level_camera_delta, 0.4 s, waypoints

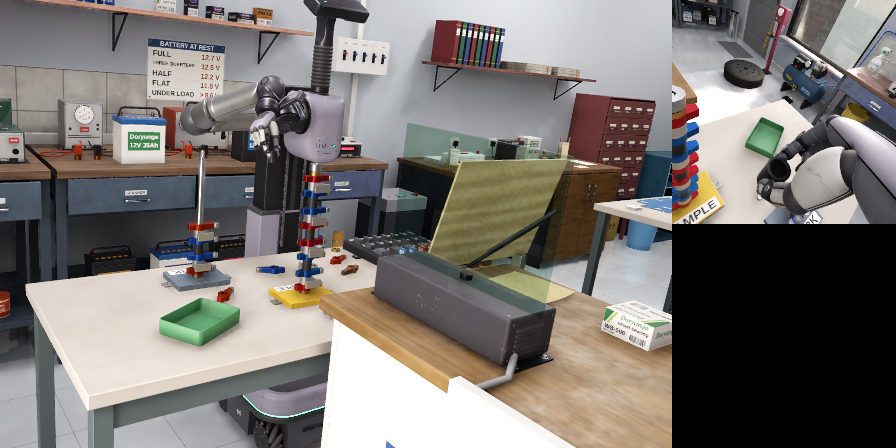R -136 240 1525, 38 89 -24, -52 0 -85, 10, tips 13 24 104, 13 55 105, 5 37 56, -8 34 50. Base. Camera 586, 3 26 97, 100 -10 0

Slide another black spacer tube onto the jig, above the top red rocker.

R349466467506525507490t501506499i500495499m500500500r500500501 B500500500
